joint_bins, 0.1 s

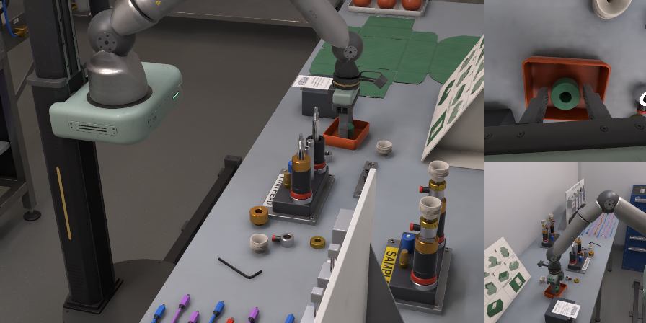R joints -12 51 6 92 -8 38 22, 586 161 28, 1 0 -100, 0 -100 0, 50. Torso joints 529. Base. Camera 940 -1644 999, -29 82 -50, 95 31 -4

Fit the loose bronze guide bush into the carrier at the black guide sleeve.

128 125 128 129 128 130 128 117 128 128 128 128
